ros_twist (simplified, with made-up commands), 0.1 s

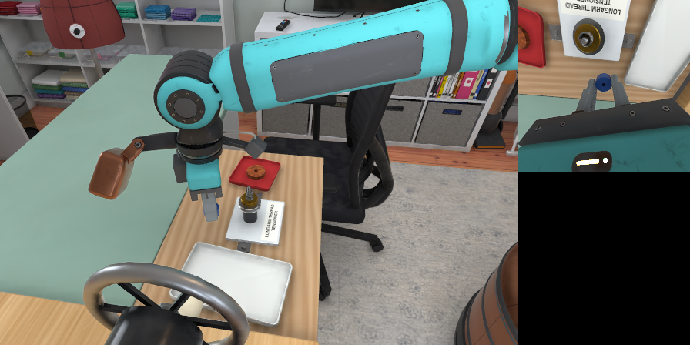R 876 455 805, 0 0 -100, -64 77 0, 27. Camera 587 770 1242, 39 -65 -65, -87 -50 -2

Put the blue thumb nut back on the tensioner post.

twist: {linear: {x: -0.004, y: -0.003, z: 0.134}, angular: {x: 0.01, y: 0.01, z: 1.78}}
gripper: {position: 0.001}
